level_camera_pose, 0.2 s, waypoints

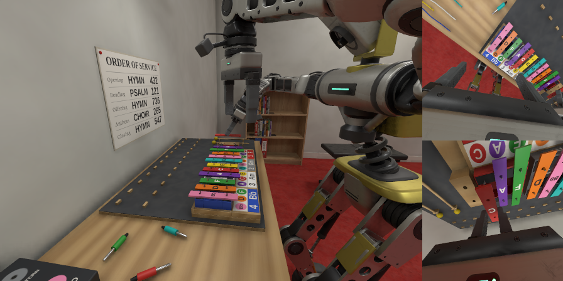R 73 221 855, -50 86 8, -17 0 -99, 23. L 62 67 434, 0 100 0, -28 0 96, 110. Base. Camera 351, -1 29 96, 100 3 0
R518555464450586508483500401023 L515517359500600500472500596110 B500500500

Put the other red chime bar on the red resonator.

R518555464450586508483500401000 L516517358500600500472500596110 B500500501
